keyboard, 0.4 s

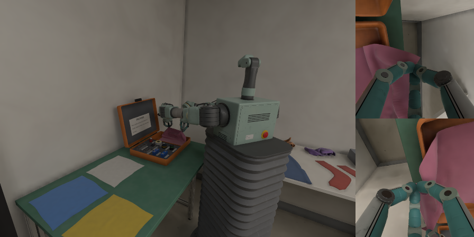R 71 524 1405, -11 98 16, -94 -5 -35, 0, tips 0 -5 148, 9 7 147, -6 4 148. L -67 505 1466, 10 83 54, -6 -54 84, 0, tips 0 4 147, 8 -3 148, -7 -4 149. Base. Camera 622, 1 28 96, 100 -4 0

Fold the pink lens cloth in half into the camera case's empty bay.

R> a8 s14 k1 z3 L> a8 f1 s14 k2 j1 z6
